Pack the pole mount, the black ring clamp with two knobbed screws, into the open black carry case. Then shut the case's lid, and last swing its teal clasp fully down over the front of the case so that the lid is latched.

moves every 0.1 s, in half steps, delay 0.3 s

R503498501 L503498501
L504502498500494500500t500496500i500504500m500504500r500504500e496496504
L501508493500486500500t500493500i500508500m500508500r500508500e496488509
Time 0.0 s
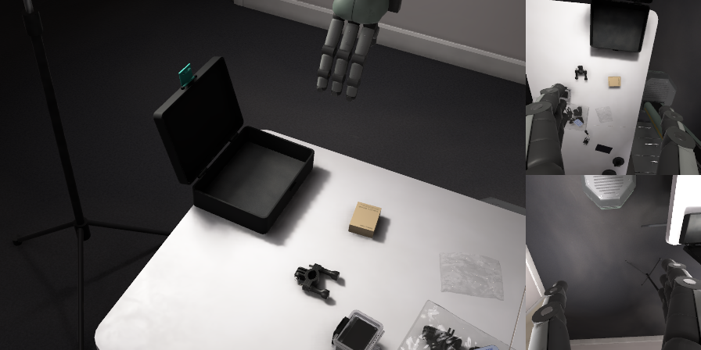C544 R553621602501600499455500411126t500425645i523574647m500574647r477574647e624534629 L540647467500600500545500589126t500576645i523426647m500426647r477426647e598549428

L500518487500474500500t500490500i500510500m500510500r500510500e493492508
L496526479500462500500t500489500i500510500m500510500r500510500
L494536474500450500500t500491500i500510500m500510500r500510500
R504500500 L491542469500440500500t500493500i500510500m500510500r500510500
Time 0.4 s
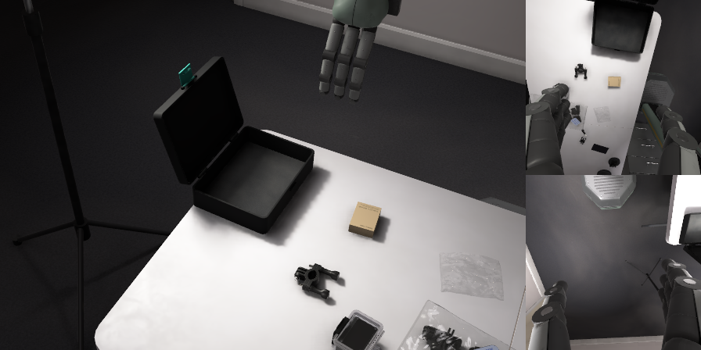C544 R553621602501600499455500411126t500425645i523574647m500574647r477574647e624534629 L540648466501600500538500593121t500570645i523432647m500432647r477432647e598547429

L492544466498436501500t500494500i500511500m500511500r500511500
L492546466498434501500t500494500i500511500m500511500r500511500
L493544468500436500500t500493500i500504500m500504500r500504500
L493544468500436500500t500492499i500504500m500504500r500504500
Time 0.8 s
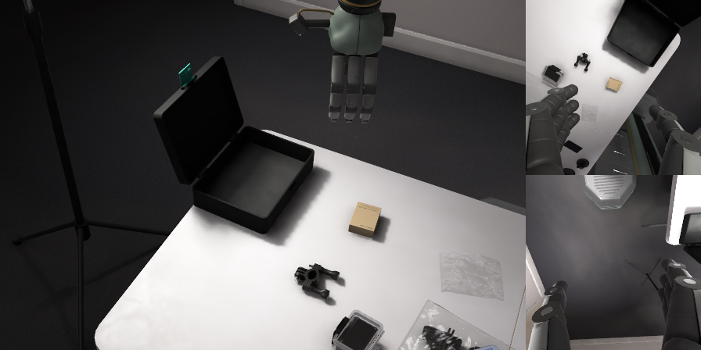C544 R553621602501600500455500411126t500425645i523574647m500574647r477574647e624534629 L538657460501600500499500600098t500560646i523445647m500445647r477445647e596552427

L491544469498436501500i500500499m500500499r500500499
L491544469498438501500t500497500i500505500m500505500r500505500
L492546466500436500500t500501500i500501500m500501500r500501500
L492546466500436500500t500499500
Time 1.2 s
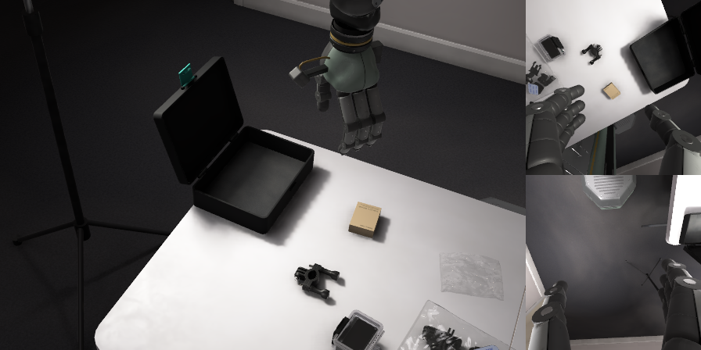C544 R553621602501600499455500411126t500425645i523574647m500574647r477574647e624534629 L536667453501600500452501588083t500553645i523452647m500452647r477452647e595560425

L492544466500436500500t500496500i500502500m500502500r500502500
L493544468500436500500t500487500i500506500m500506500r500506500
L493544468498436501500t500498500i500499500m500499500r500499500
L493544468497436499500t500500499i500498500m500498500r500498500
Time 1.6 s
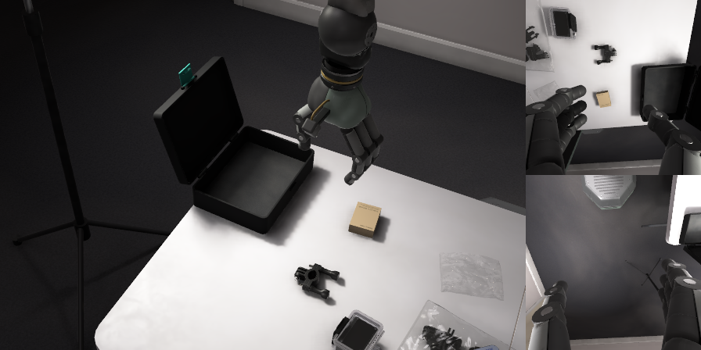C544 R553621602501600499455500411126t500425645i523574647m500574647r477574647e624534629 L533678445502600501417501555079t500551645i523454647m500454647r477454647e594568423

L493544468500438500500t500503500
L494546470500436500500
L495546473498436501500t500501500
L495548478498436501500
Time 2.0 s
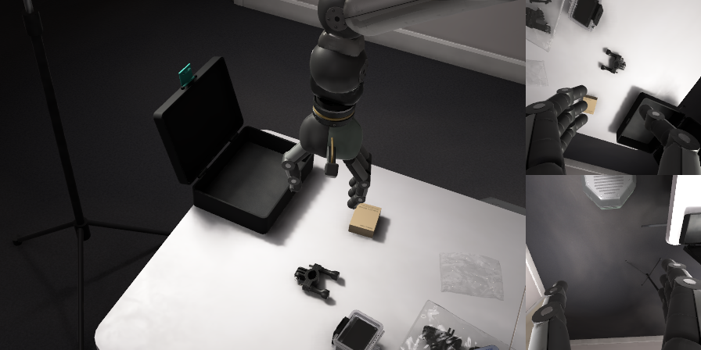C544 R553621602501600499455500411126t500425645i523574647m500574647r477574647e624534629 L530688438502600501400502510074t500547645i523455647m500455647r477455647e592577422

L496550479500436500500
L496550484500436500500
L500552487500436500500
L500550491500438500500
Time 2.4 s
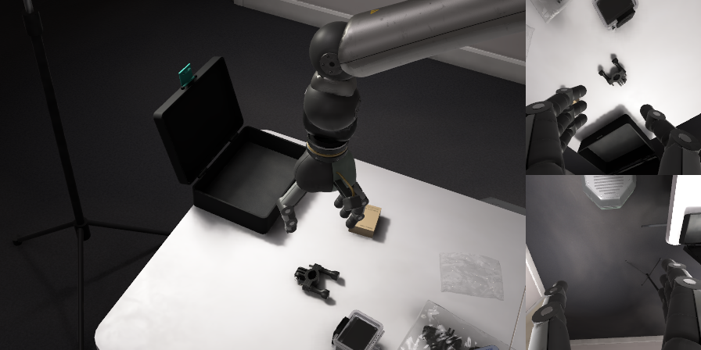C544 R553621602501600499455500411126t500425645i523574647m500574647r477574647e624534629 L529699432501600501407502462076t500548645i523455647m500455647r477455647e592588423

L502546495497444499500
L504540498498452501500
L503528501500466500500
L504516500500478500500
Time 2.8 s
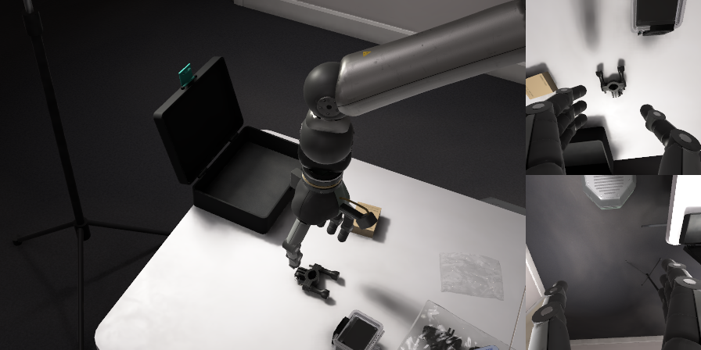C544 R553621602501600499455500411126t500425645i523574647m500574647r477574647e624534629 L528711429501600502435502424076t500548645i523455647m500455647r477455647e591600424

L503508501498488501500
hold
hold
hold
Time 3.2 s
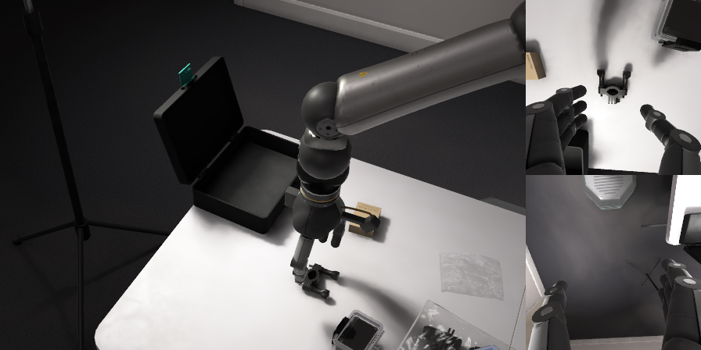C544 R553621602501600499455500411126t500425645i523574647m500574647r477574647e624534629 L528717429501600502455502411076t500548645i523455647m500455647r477455647e591607426

hold
L504496500
L507494501
hold
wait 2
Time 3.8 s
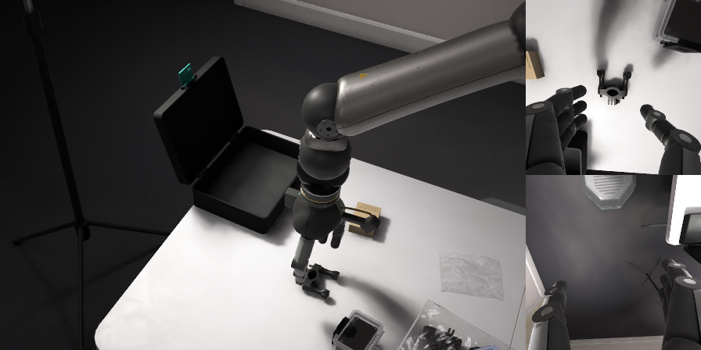C544 R553621602501600499455500411126t500425645i523574647m500574647r477574647e624534629 L528717429501600501455501411076t500548645i523455647m500455647r477455647e591607426

L504510503t500497500i500503500m500503500r500503500
L505526502i500501500m500501500r500501500
L505534502500502500500t500489500i500505500m500505500r500505500
L504536500t500498500i500502500m500502500r500502500
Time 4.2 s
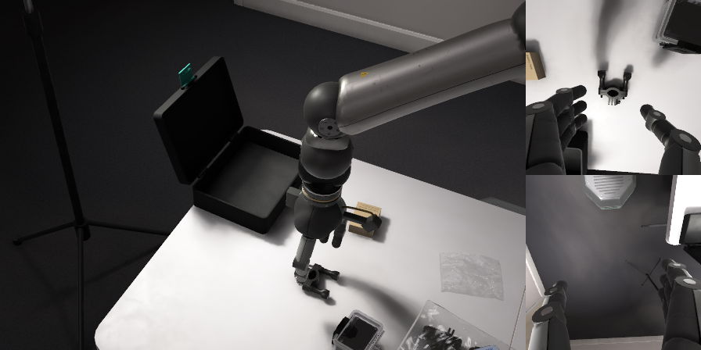C544 R553621602501600499455500411126t500425645i523574647m500574647r477574647e624534629 L528717429501600501455501411076t500548645i523455647m500455647r477455647e591606426

L503532501t500496500i500503500m500503500r500503500
L505528502t500501500i500501500m500501500r500501500
L505522502t500501500
L503518501
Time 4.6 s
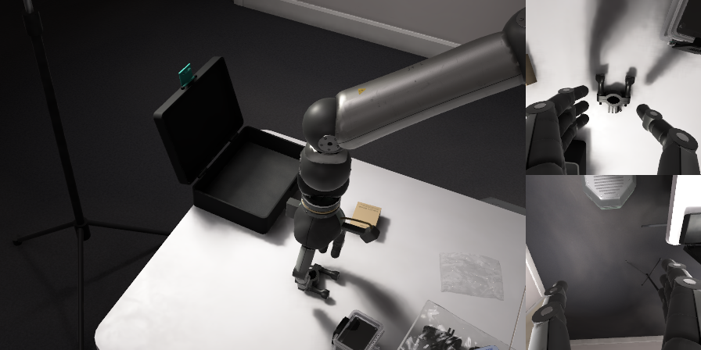C544 R553621602501600499455500411126t500425645i523574647m500574647r477574647e624534629 L528724429501600501455502411066t500542645i523458647m500458647r477458647e591612428

L502508499
hold
L504498500
hold
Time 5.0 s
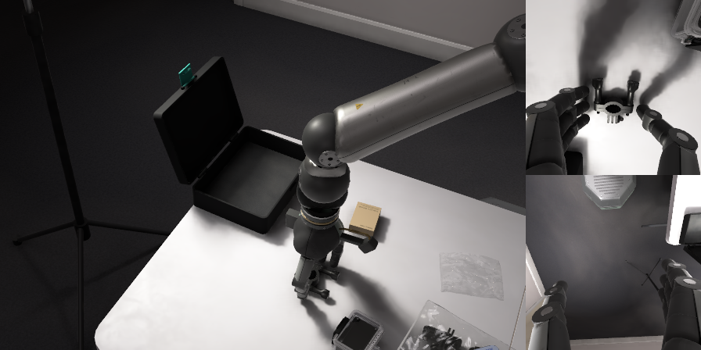C544 R553621602501600499455500411126t500425645i523574647m500574647r477574647e624534629 L529730429501600501454502411066t500542645i523459647m500459647r477459647e590617431

Lt500498500i500502500m500502500r500502500
L503498501t500495500i500505500m500505500r500505500
Lt500491500i500508500m500508500r500508500
Lt500489500i500511500m500511500r500511500
Lt500497500i500501500m500501500r500501500
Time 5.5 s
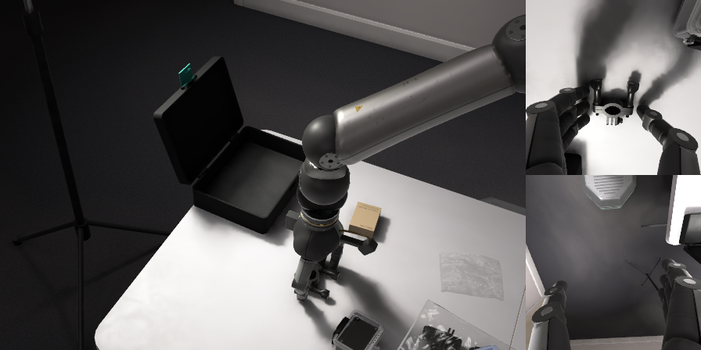C544 R553621602501600499455500411126t500425645i523574647m500574647r477574647e624534629 L529730429501600501454501411065t500542645i523459647m500459647r477459647e590617431

Lt500494499i500501500m500502500r500501500
Lt500490498i500503499m500505499r500502499
Lt500489498i500505499
Lt500488498i500507499m500509499r500505499
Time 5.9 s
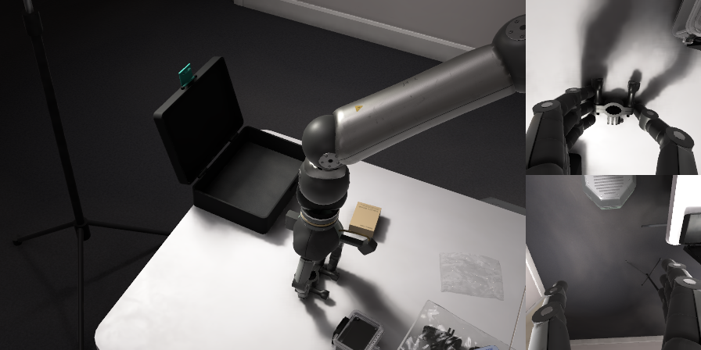C544 R553621602501600499455500411126t500425645i523574647m500574647r477574647e624534629 L528730429501600501454501411056t500537645i523465647m500464647r477467647e590617431

hold
Li500507499m500510499r500503500
hold
hold
L503480501
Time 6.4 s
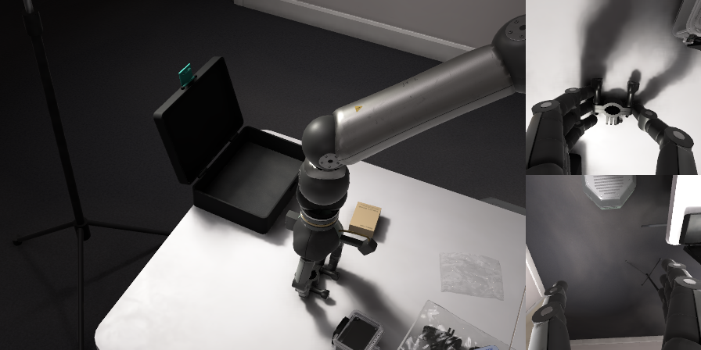C544 R553621602501600499455500411126t500425645i523574647m500574647r477574647e624534629 L529730429501600501454501411053t500535645i523466647m500464647r477471646e590617431

L503462501501502502500
L504444500501512502500
L504432503500522500500
L498430510500530500500
L496440520500534500500
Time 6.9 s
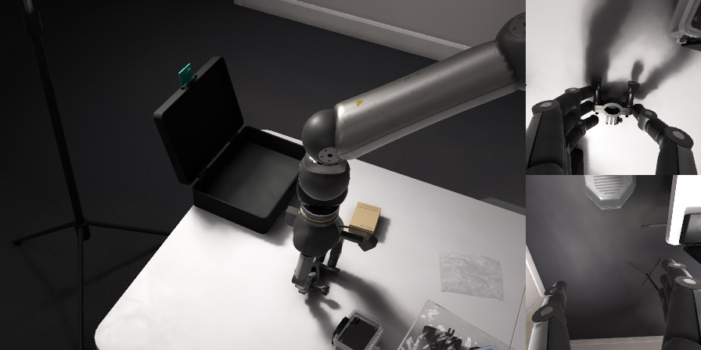C544 R553621602501600499455500411126t500425645i523574647m500574647r477574647e624534629 L528727429501600501454501411053t500535645i523466647m500464647r477472646e591614429

L488460539500534500500
L481478556500534500500
L477490570500534500500
L474496573500534500500
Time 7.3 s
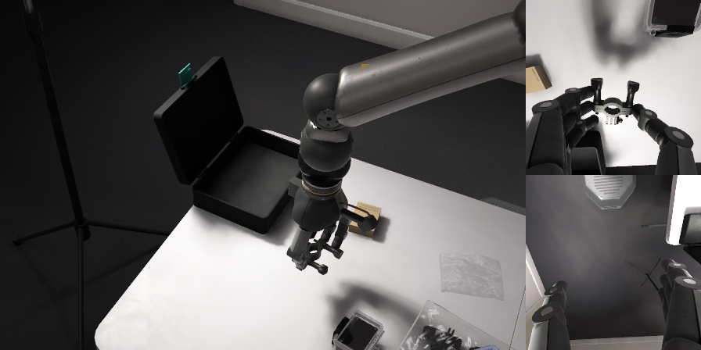C544 R553621602501600499455500411126t500425645i523574647m500574647r477574647e624534629 L528714431501600501436501423053t500535645i523466647m500464647r477472646e591603425

L474496573500534500500
L477496574500534500500
L476498572500534500500
L475498575500536500500e461524547
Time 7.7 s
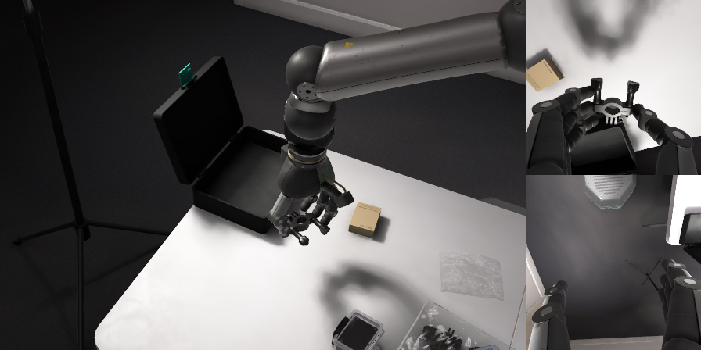C544 R553621602501600499455500411126t500425645i523574647m500574647r477574647e624534629 L522711445501600501419501442053t500535645i523466647m500464647r477472646e587609430

L473496576500534500500e457512548
L473496576500534500500e455502549
L474498573500534500500e457504553
L476498572499534503500e459502552
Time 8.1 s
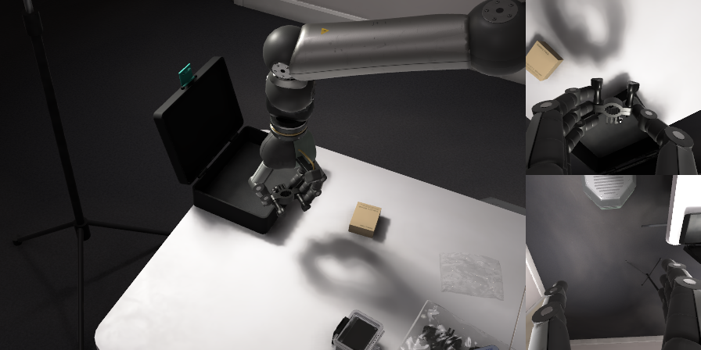C544 R553621602501600500455500411126t500425645i523574647m500574647r477574647e624534629 L516711461502600501406502465053t500535645i523466647m500464647r477472646e580615438

L479504569499534503500e462502553
L481510556500532500500e469508554
L488518535500526500500e479512542
L498522514501516502500
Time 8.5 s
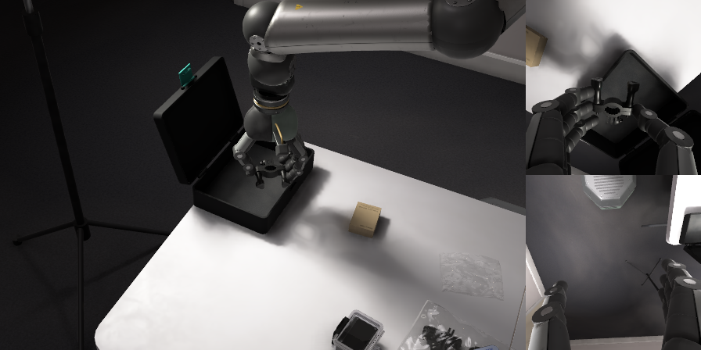C544 R553621602501600500455500411126t500425645i523574647m500574647r477574647e624534629 L510711478502600500400502491053t500535645i523466647m500464647r477472646e571615448

L502514504501508502500
hold
hold
hold
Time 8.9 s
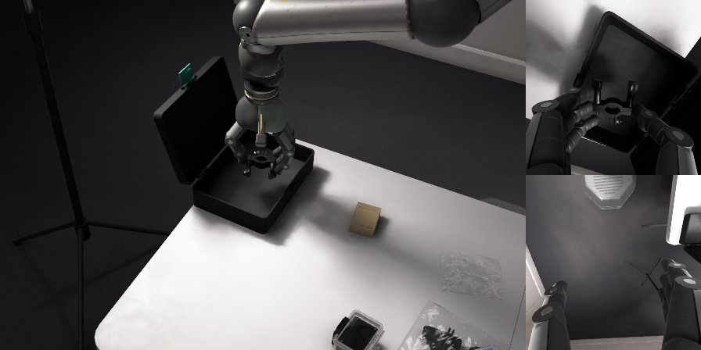C544 R553621603501600499455500411126t500425645i523574647m500574647r477574647e624534629 L506715486502600500401502510053t500535645i523466647m500464647r477472646e567617456

L504516503
L503536501
L503544501
L503540501
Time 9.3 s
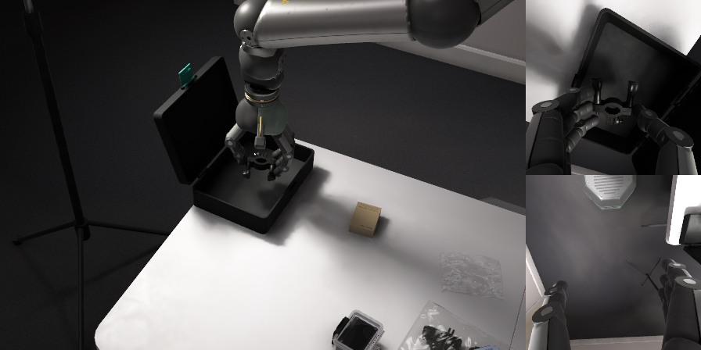C544 R553621602501600500455500411126t500425645i523574647m500574647r477574647e624534629 L506716486501600500401501512053t500535645i523466647m500464647r477472646e567617456

L504532503
L503522501
L503508501
hold
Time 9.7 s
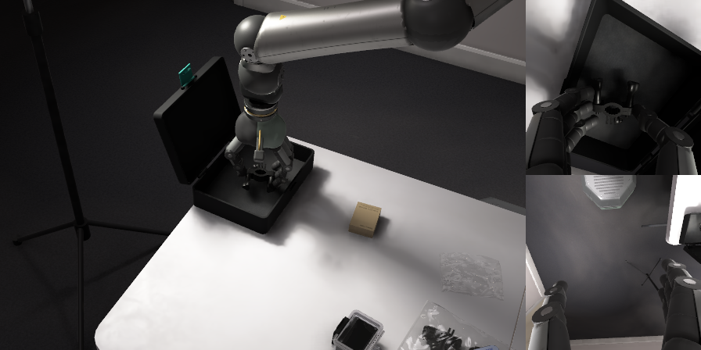C544 R553621602501600499455500411126t500425645i523574647m500574647r477574647e624534629 L506725486502600500401502512053t500535645i523466647m500464647r477472646e567621460

hold
hold
L503498501t500495499i500503500m500505499
Lt500499500i500501500m500501500
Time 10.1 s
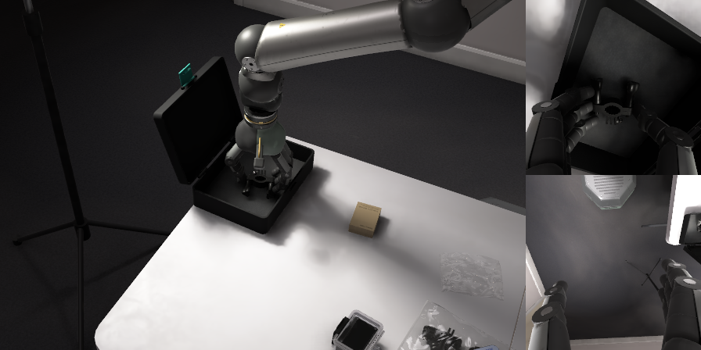C544 R553621602501600499455500411126t500425645i523574647m500574647r477574647e624534629 L506728486501600500401501512053t500535645i523466647m500464647r477472646e566623462

Lt500501500i500499500m500499500r500499500
hold
Lt500501500i500499500m500499500r500498500
Lt500501500i500499500m500499500r500498500
Lt500505500i500495500m500495500r500494500
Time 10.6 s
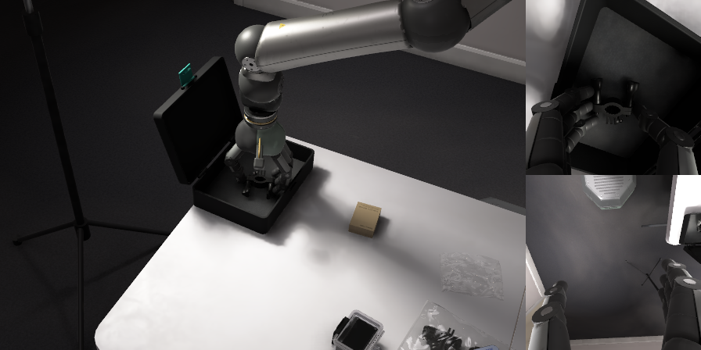C544 R553621602501600499455500411126t500425645i523574647m500574647r477574647e624534629 L506728486501600500401501512056t500536645i523465647m500463647r477472646e566623462

Lt500507500i500493500m500493500r500488501
Li500495500m500495500
Lm500499500
Li500498500r500497500
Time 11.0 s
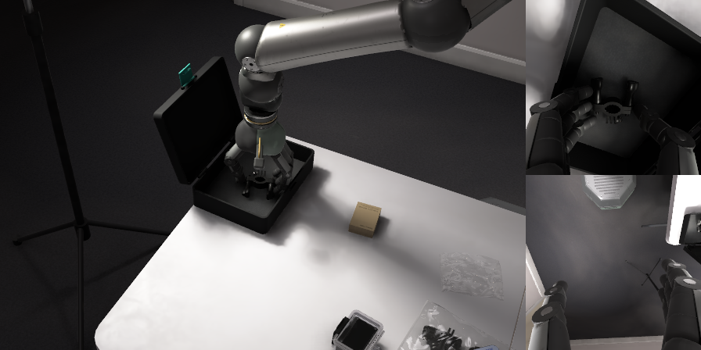C544 R553621602501600499455500411126t500425645i523574647m500574647r477574647e624534629 L506728486501600500401501512061t500539645i523462647m500460647r477468646e566623462

Lr500498500
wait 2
L504494500m500501499
L504488500
L503476501
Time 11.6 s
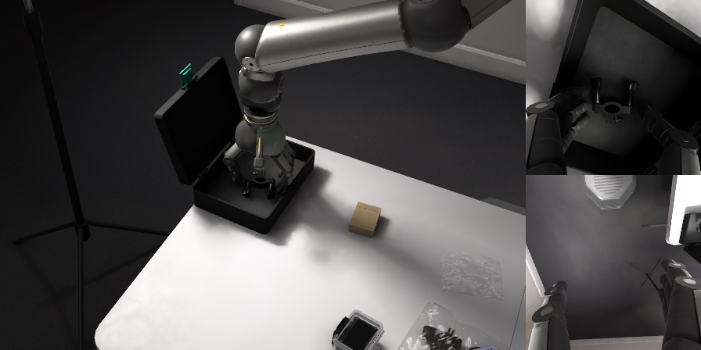C544 R553621602501600499455500411126t500425645i523574647m500574647r477574647e624534629 L506728486501600500401501512069t500544645i523458647m500457647r477459647e566623462

L503460501498502501500
L503440501494506501500
L502422504488512504500
L493406508485518505500
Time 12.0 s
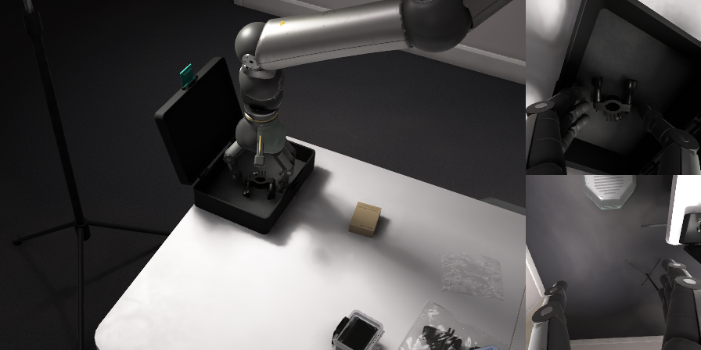C544 R553621602501600499455500411126t500425645i523574647m500574647r477574647e624534629 L506726486501600500401501511067t500544645i523458647m500459646r477458647e567622460

L481400516483520506500e472444512
L473398522483520506500e462432526
L470398524480520505500e463428534
L468398525480522505500e463416541
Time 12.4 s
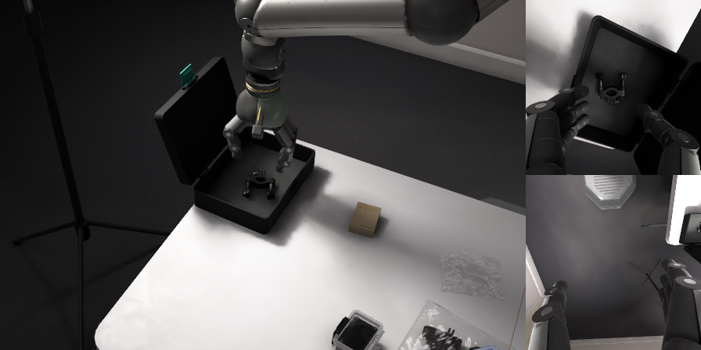C544 R553621602501600500455500411126t500425645i523574647m500574647r477574647e624534629 L505710486498600492402500520068t500544645i523458647m500459646r477458647e566615456

L468400525481520507500e463404547
L465406524483520506500e469408554
L455416527482518505500e472426570
L446438534487512500500e472446597
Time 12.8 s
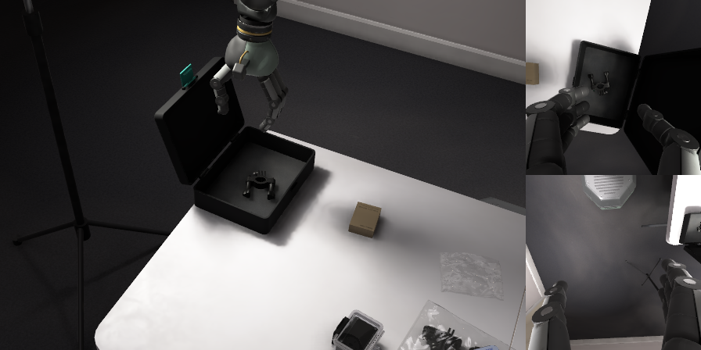C544 R553621603501600499455500411126t500425645i523574647m500574647r477574647e624534629 L498689491491598480406499535068t500544645i523458647m500458646r477458647e558598462

L436466541491506496500e473468625
L437498539496502496500e481502635
Re496502497 L446530531496500497500e490540635
L469552518497500499500
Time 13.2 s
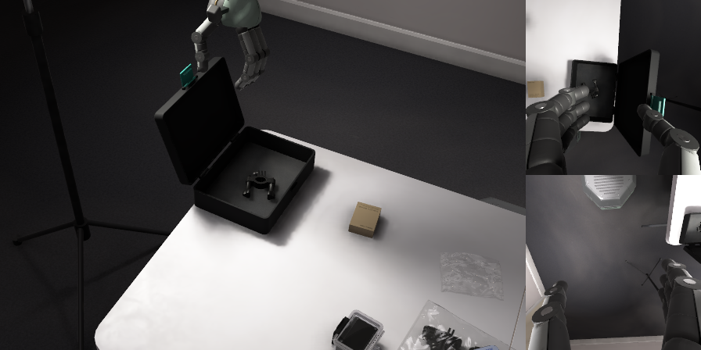C544 R553621602501600500455500411126t500425645i523574647m500574647r477574647e624534629 L488671497486594470412501547068t500544645i523458647m500458646r477458647e552582476

L494568505
L511566495
L516546492
L521524489
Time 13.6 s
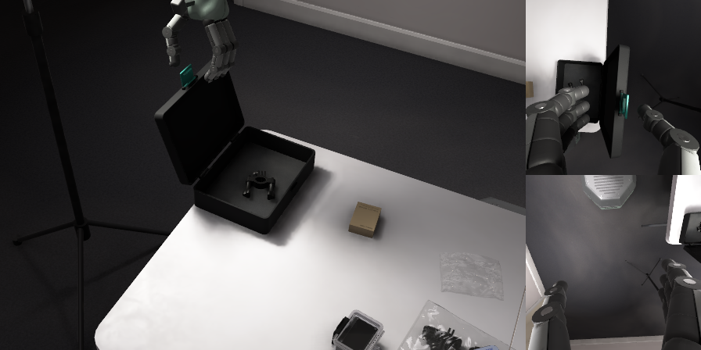C544 R553620603501600499455500411126t500425645i523574647m500574647r477574647e624533629 L475676504488594468412506547068t500544645i523458647m500459646r477458647e550586502

L528506488
L528496488
L528492488
L531490487
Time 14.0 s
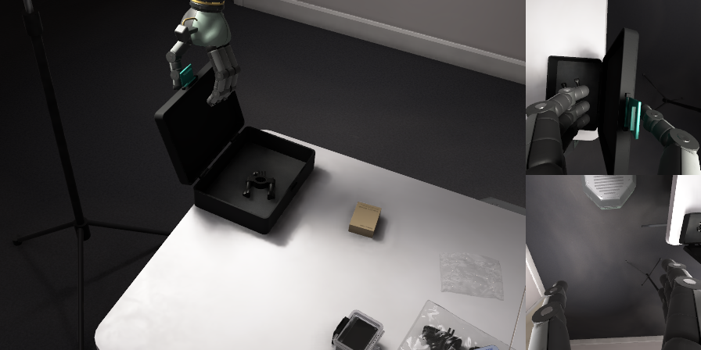C544 R553621602501600500455500411126t500425645i523574647m500574647r477574647e624534629 L477687502488594467412505548068t500544645i523458647m500459646r477458647e550592500

L536486482
L539486480
L545486478t500499500
L546486477
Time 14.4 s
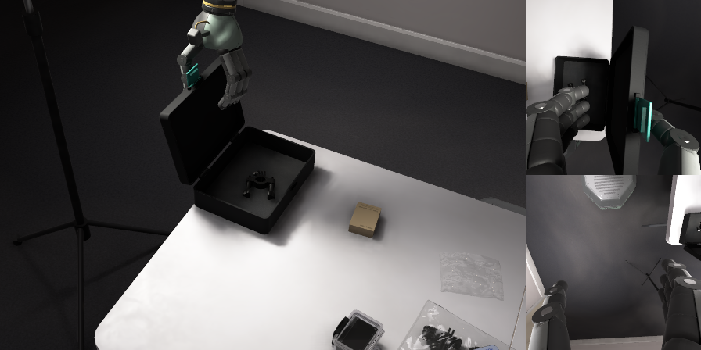C544 R553621603501600499455500411126t500425645i523574647m500574647r477574647e624534629 L483687500488594467412505548068t500544645i523458647m500459646r477458647e550589490

L548488476
L550494475
L550500475
L543504478503500505500
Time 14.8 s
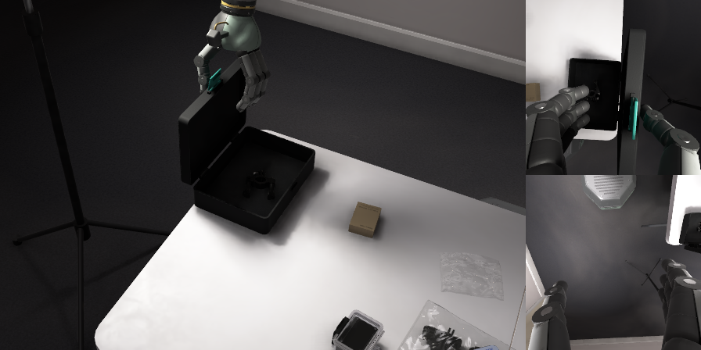C544 R553621602501600499455500411126t500425645i523574647m500574647r477574647e624534629 L491684495488594468412505548068t500544645i523458647m500459646r477458647e552585477

L534508483508500516500
L527510487510500520500
L519506493510500515500
L511502499507500510500
